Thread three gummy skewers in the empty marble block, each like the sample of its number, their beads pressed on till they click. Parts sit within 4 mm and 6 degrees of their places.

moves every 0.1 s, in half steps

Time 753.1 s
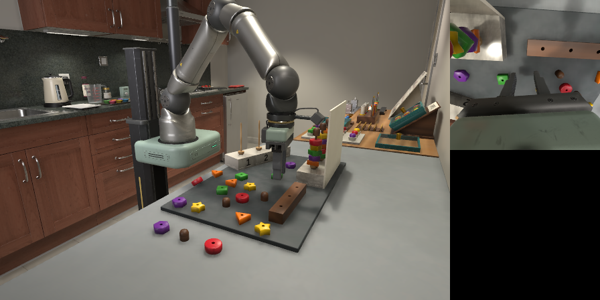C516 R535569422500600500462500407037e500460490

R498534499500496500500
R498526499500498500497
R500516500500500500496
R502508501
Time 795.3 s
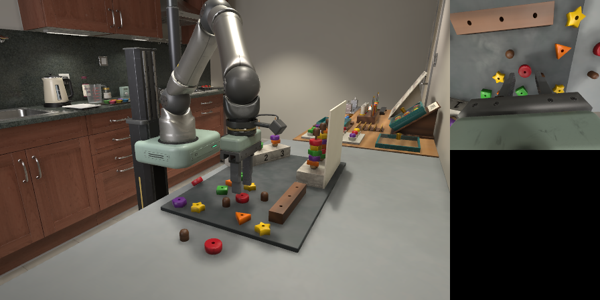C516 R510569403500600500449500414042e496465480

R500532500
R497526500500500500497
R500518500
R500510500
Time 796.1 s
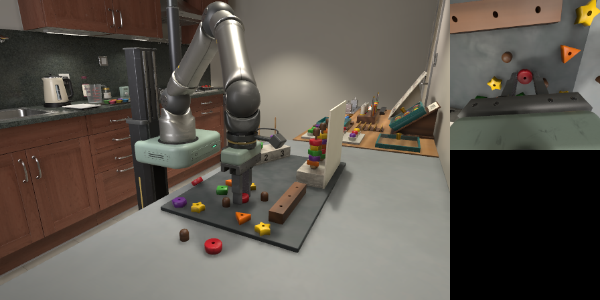C516 R510575403500600500449500414033e497467478

R500500500500500500497
hold
R500500500500500500497
hold
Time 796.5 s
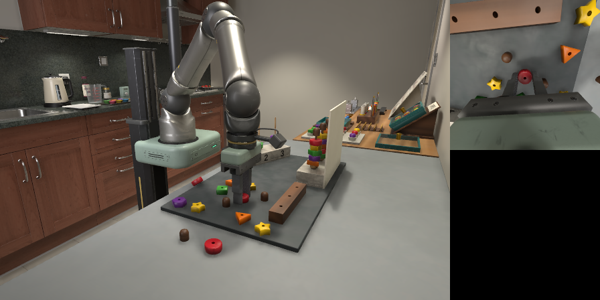C516 R510575403500600500449500414029e497467478

hold
R500500500500500500497
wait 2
R504476511
R507452526500500500497
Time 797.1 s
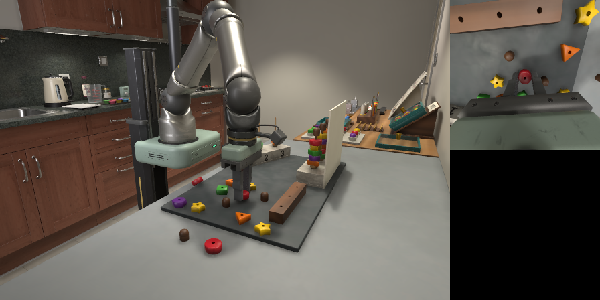C516 R510572405500600500449500414027e496466479

R510438547
R515438564
R520438576
R520442582e484452575
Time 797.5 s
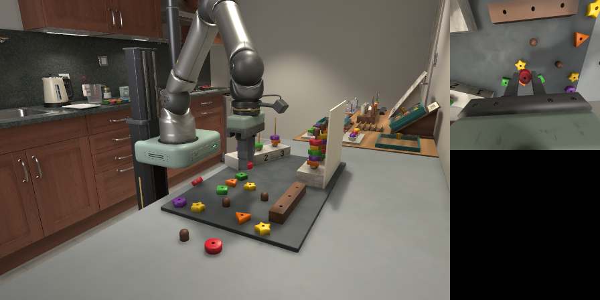C516 R514558419500600500449500414026e493455492

R522446583
R524448584
R521450585
R519452586
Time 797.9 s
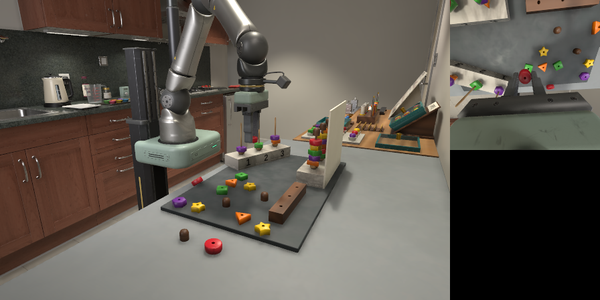C516 R519547438500600500449500414026e486445508

R521454588
R524456587
R524456587
R523456589
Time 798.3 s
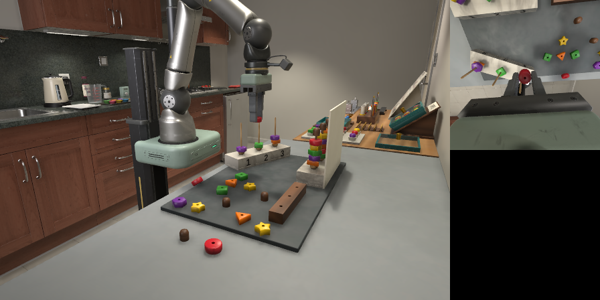C516 R523537457500600500449500414026e475439520

R523456589
R522460586
R516470568
R510478547
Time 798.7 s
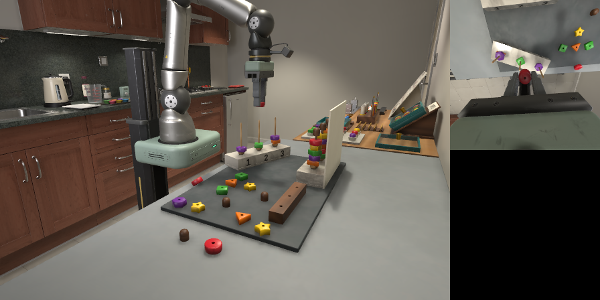C516 R527529474500600500449500414026e463436526

R507488526
R504494514
R503498505
hold
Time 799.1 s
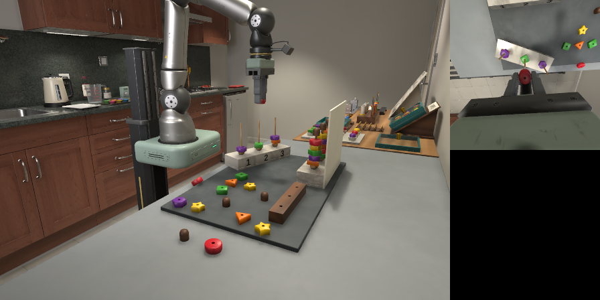C516 R528528477500600500449500414026e461436527

hold
hold
R496530502
R495556503
R496558502
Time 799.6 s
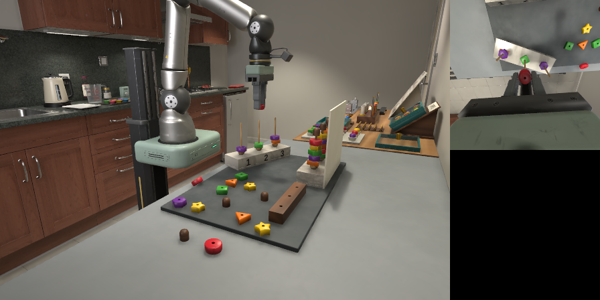C516 R528534477500600500449500414026e463436527

R497544500
R500532500
R500522500
R500512500
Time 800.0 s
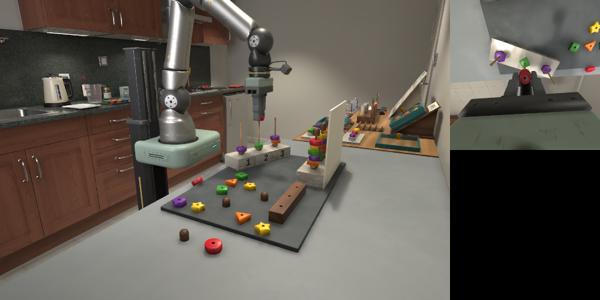C516 R527541477500600500449500414026e467436526

R500506500
hold
hold
hold
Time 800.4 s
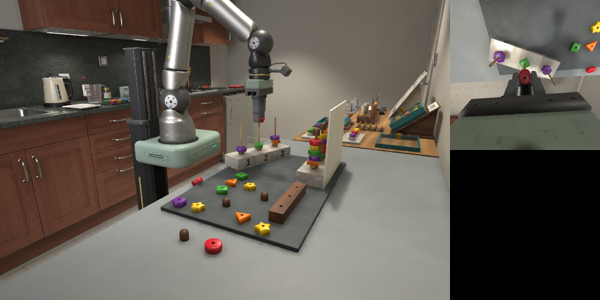C516 R527542477500600500449500414026e467437526

R500528500
R500556500500500497500
R500568500
R500562500
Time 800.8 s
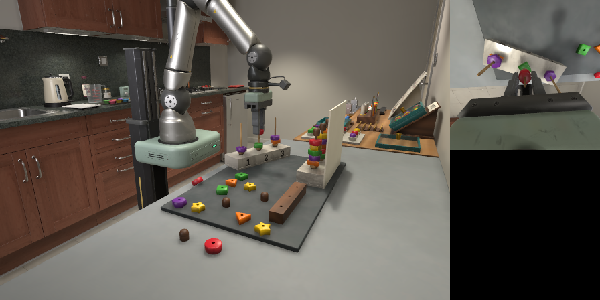C516 R527554477501600500449500414026e473438524

R500548500
R500530500
R500514500
R500506500500500500516
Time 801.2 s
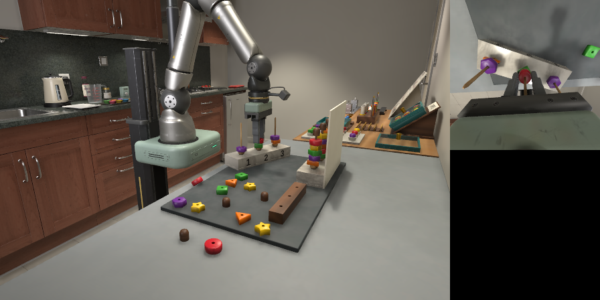C516 R527560477501600500449500414028e479439523

R500502500
hold
hold
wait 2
R500474500
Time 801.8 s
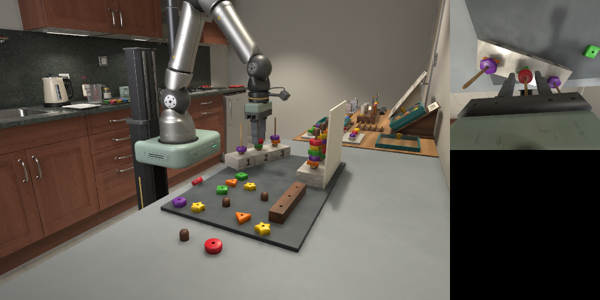C516 R527560477501600500449500414042e479440523

R500446500500502500500
R498422499500506500500
R498410493500508500500
R496404483500508500500
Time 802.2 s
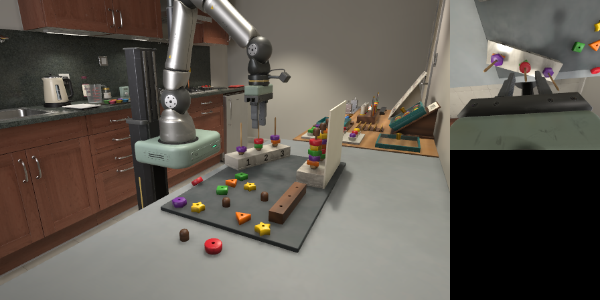C516 R527544477501600500446500416042e468437525

R493410471502508501500
R489436444500508503500
R484466422499508502500
R485502412500508500500
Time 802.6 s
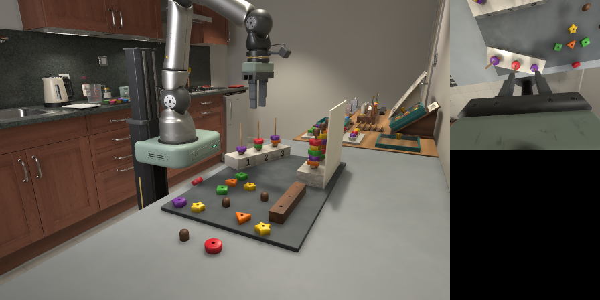C516 R525530465500600500441500419042e465436525

R483528411500510500500e564514470
R483546413500510500500
R484554419500508500500
R483560421500508500500
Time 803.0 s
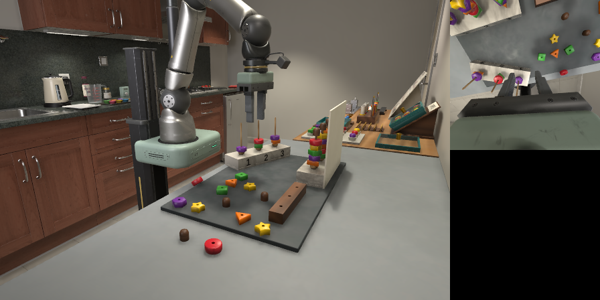C516 R521538446500600501436501423042e480440516

R484564425499508502500
R486566426497508500500
R486568429498508499500
R485570433500508500500
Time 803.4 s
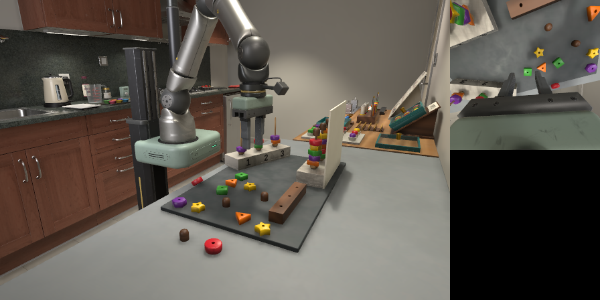C516 R518553430500600500431500428042e491449503

R489570439500508500500
R493558455498508499500
R495542472498506499500
R496526489
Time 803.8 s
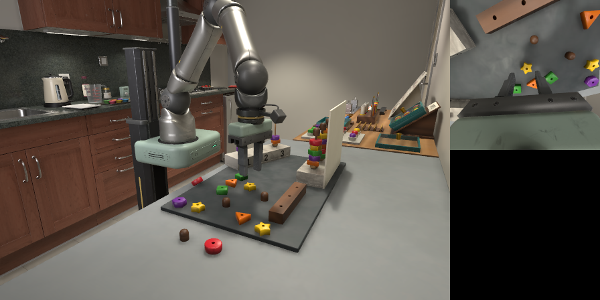C516 R516566420500600501427501432042e497457493

R499514494
R500506500
hold
hold
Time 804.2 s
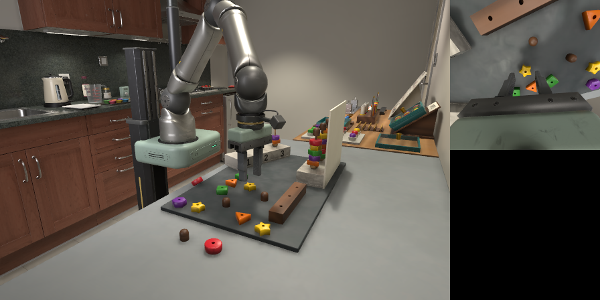C516 R516568419500600500427500432042e498458491

hold
R500514500
R500530500499500502500
R498534499
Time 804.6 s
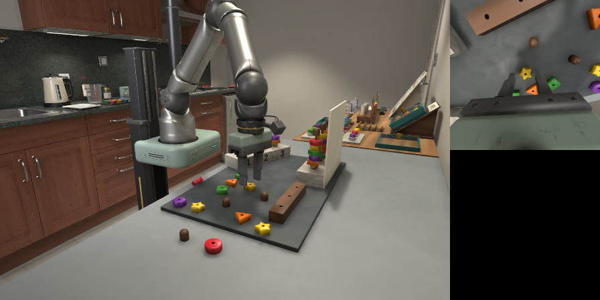C516 R516572419500600500427500432042e499459490

R500526500500500500497
R500516500500500500496
R501508498
R500504500500500500497
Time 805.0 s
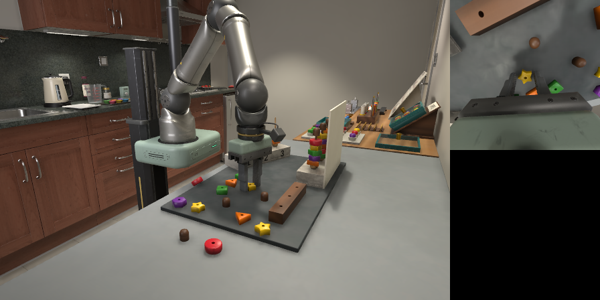C516 R516575419500600500427500432035e500461489

hold
R502500501500500500497
hold
R500500500500500500497
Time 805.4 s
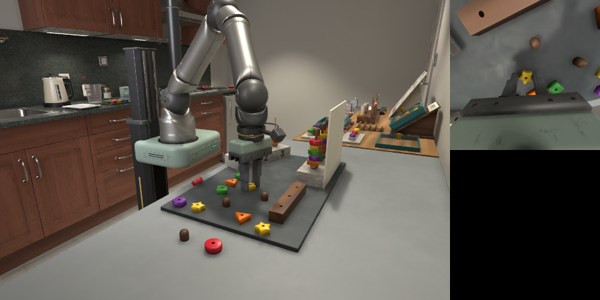C516 R516575419500600500427500432031e500461489

hold
hold
R500500500500500500497
hold
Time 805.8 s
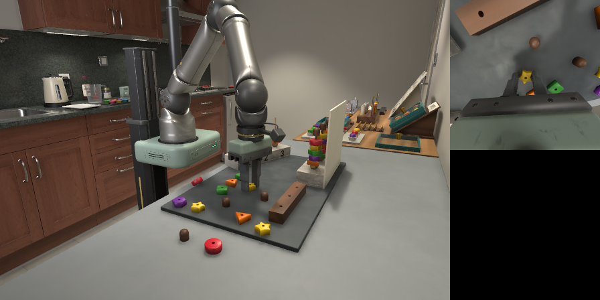C516 R516575419500600500427500432028e500461489

hold
R500500500500500500497
hold
hold
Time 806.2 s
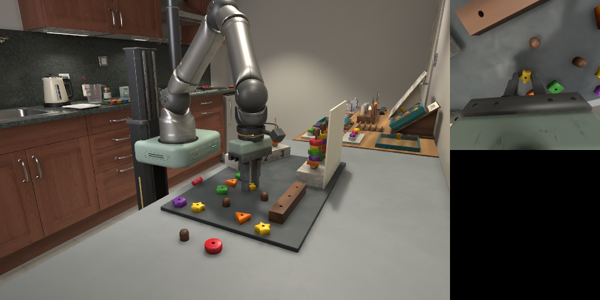C516 R516575419500600500427500432026e500461489

R499476507500498500500
R499450517e488472534
R498430537500496500497e478458552
R498424553500492500496e465450562
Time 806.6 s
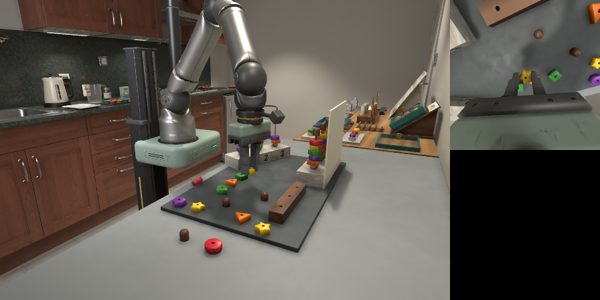C516 R516564425500600500429500430025e497455495

R496424564500492500508
R495428569502492501508
R495432571502492501500
R496434574500492500500
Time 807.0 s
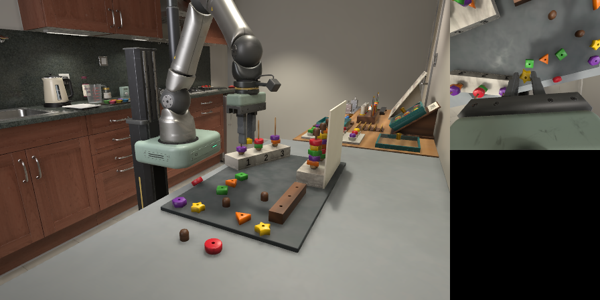C516 R515548440500600499433500425025e485444510

R496434577500492500500
R496436577502492501500
R496438577502492501500
R496442577503492500500
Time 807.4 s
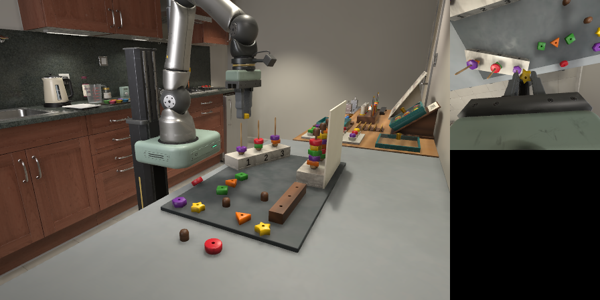C516 R514534457500600499438499421025e467437522

R496456561503494500500
R497470541502494501500
R501482524
R500492513
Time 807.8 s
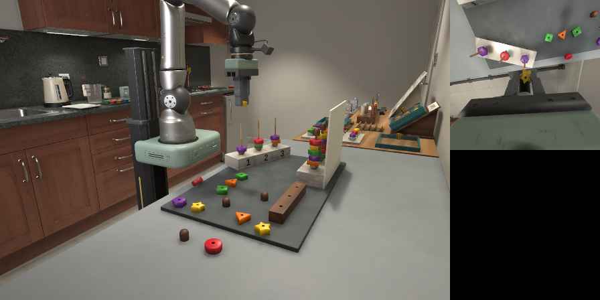C516 R513528466500600500441500419025e456435527

hold
hold
R500500500
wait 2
R496528505
R494556508
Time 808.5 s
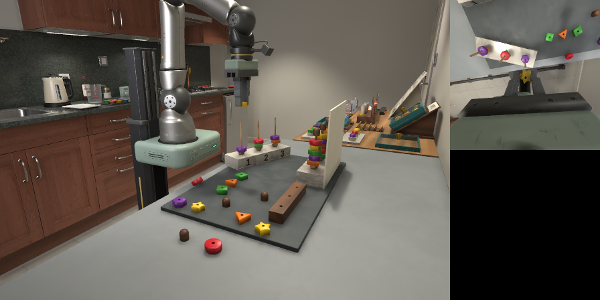C516 R513530467500600500441500419025e456435527

R496558505498500499500
R499544502
R500530500
R500522500
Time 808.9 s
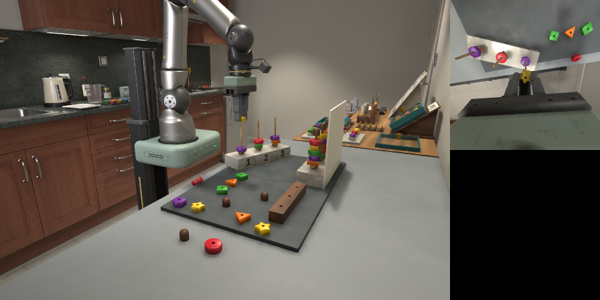C516 R512540467500600500441500419025e460436525

R500512500
R500506500
hold
hold
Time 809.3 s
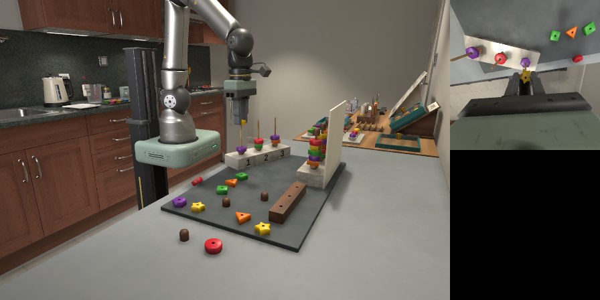C516 R512542467500600500441500419025e461436525

hold
R500528500
R500556497
R500568497
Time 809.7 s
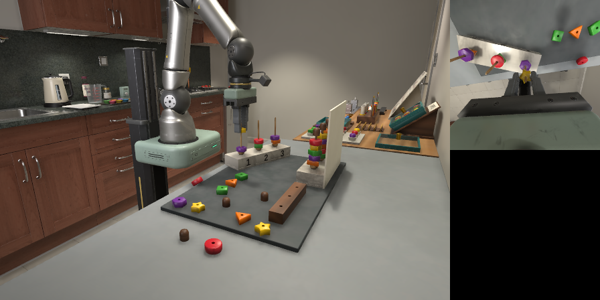C516 R512550467500600500441500419025e466436524

R500564500
R500548500
R501530498
R500514500
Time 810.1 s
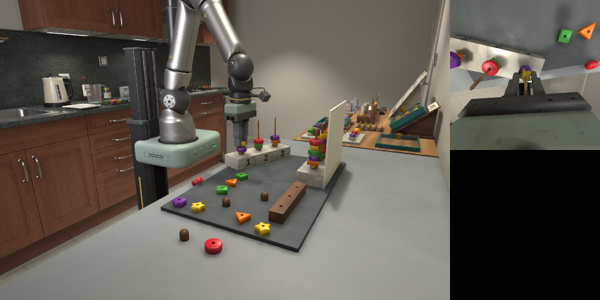C516 R512560467500600500441500419025e474438521

R500506500500500500517
hold
hold
hold
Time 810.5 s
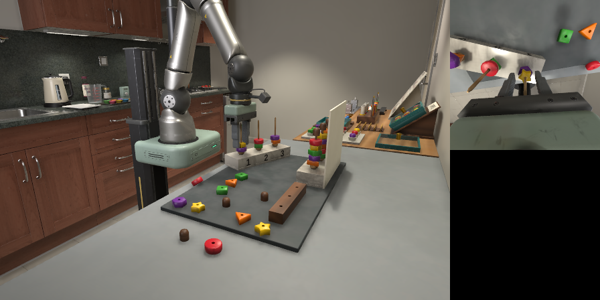C516 R512560467500600500441500419042e475439520

hold
hold
R500480500
R500458500
R498440499
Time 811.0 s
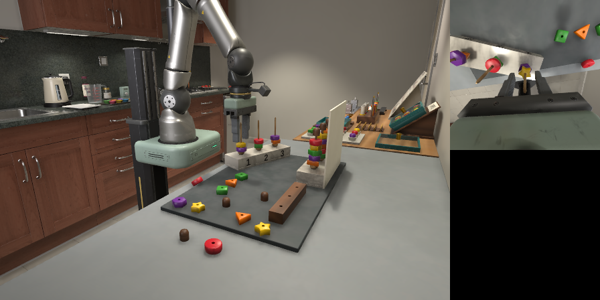C516 R512554467500600500441500419042e471437522

R499430494
R496426486
R494432476502498501500
R489448460502488501500
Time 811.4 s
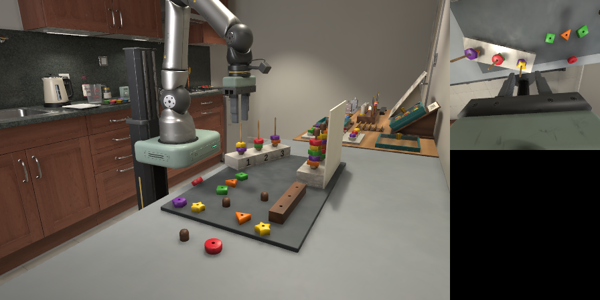C516 R511538463500600500442500418042e462436524

R485470443500476500500
R481496432500470500500
R481514429500466500500
R481528432500464500500
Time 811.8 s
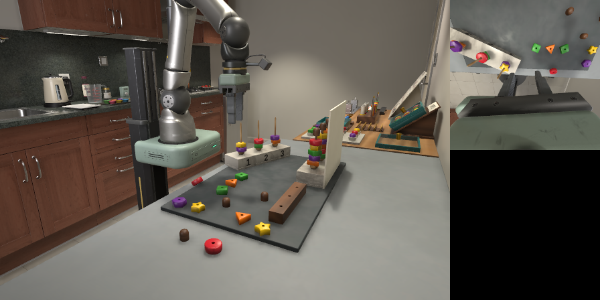C516 R507538448500600501463501407042e468437520

R481536435500464500500
R483540436500464500500e553522455
R484542438500466500500
R484544440498476499500
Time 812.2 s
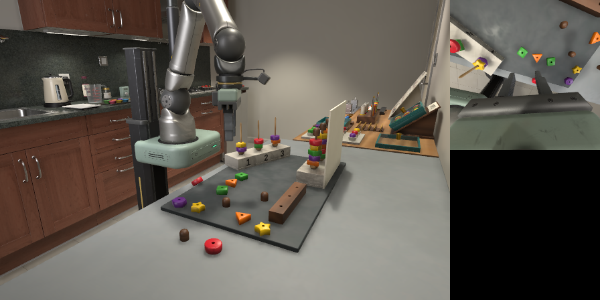C516 R504547434500600501488501401042e480442510

R483546442498486499500
R483548445499492502500
R485552446
R487552447498500499500
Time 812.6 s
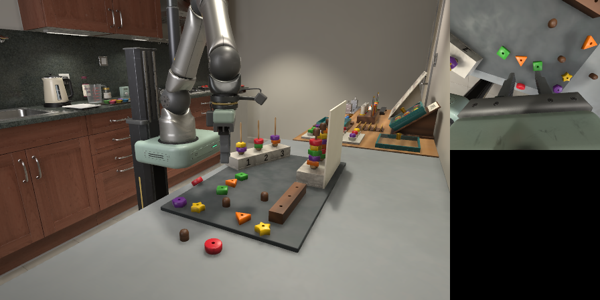C516 R500558422499600501493501400042e487449497

R487552450
R489542463
R494532476
R496518489
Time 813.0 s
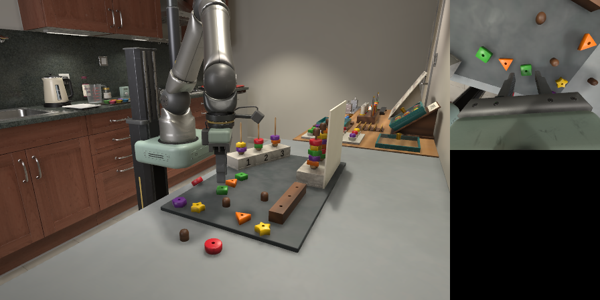C516 R498567415500600501493501400042e489455488

R499510494
hold
hold
hold
R499516502
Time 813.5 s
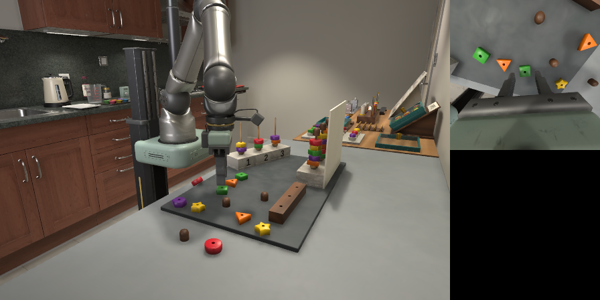C516 R498567414500600500493500400042e490456487

R499532502
R500534500
R500526500500502500497
R500516500500502500496
